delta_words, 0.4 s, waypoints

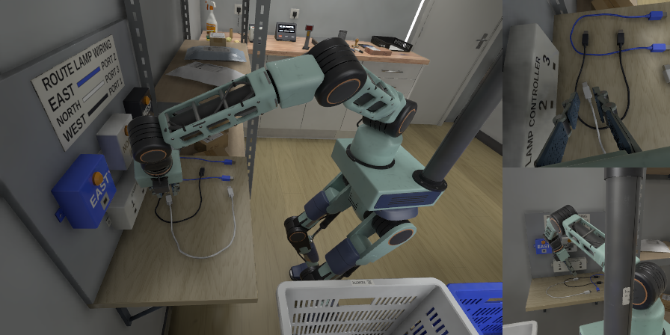R -201 501 506, -13 89 45, 96 0 29, 30. Base. Camera 1426, 5 62 78, 100 -7 0

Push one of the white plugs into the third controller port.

R left 2 down 36 away 9 tipnear 1 ccw 2 B500500500
